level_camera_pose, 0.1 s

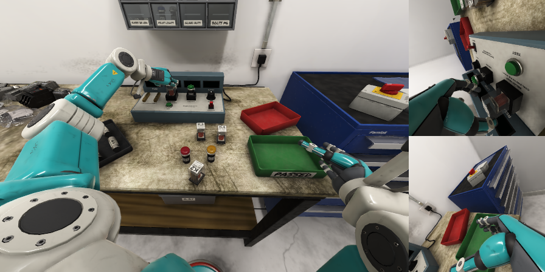R 198 180 163, -32 14 94, 89 39 24, 63, tips 10 -8 81, 14 69 82, 3 70 83, -8 70 80, -19 69 68. L -131 209 482, 2 64 77, -100 0 3, 40, tips 10 -6 82, 15 -56 82, 4 -56 82, -6 -27 43, -14 -26 39. Camera 1226, 0 69 72, 100 0 0
R550545291468514594589539524063t500500500i500500500m500500500r500500500l500500500 L467552370502564577400500503040t500500500i500500500m500500500r500500500l500500500

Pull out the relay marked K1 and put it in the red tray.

R549545291468514594589539524063 L467556374503564576400500504040l500501501
